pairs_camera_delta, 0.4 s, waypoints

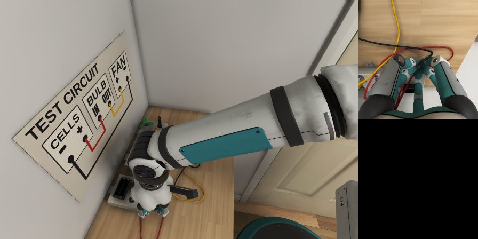R -73 235 535, -8 68 73, -91 25 -33, 11, tips 0 -14 145, 14 -3 144, 7 9 143, -9 13 145, -10 -4 144. Camera 1452, -1 -69 -72

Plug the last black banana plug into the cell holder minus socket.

position x=-41 y=-10 z=+2 rotation rx=+2.7 ry=-9.0 rz=+8.4 grip=-11 thumb thumb_x=+0 thumb_y=+11 thumb_z=-6 index index_x=-15 index_y=+3 index_z=-9 middle middle_x=-8 middle_y=-11 middle_z=-8 ring ring_x=+10 ring_y=-14 ring_z=-10 little little_x=+13 little_y=+5 little_z=-9
